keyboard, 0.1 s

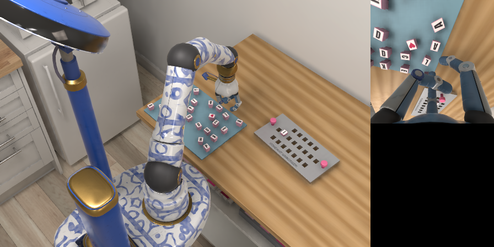R 91 1447 1307, 0 100 0, 88 0 47, 36, tips 0 29 102, 22 12 147, -22 12 147. Base. Camera 1513, -3 76 65, 100 5 0

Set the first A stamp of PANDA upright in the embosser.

> a7 f2 w4 q3
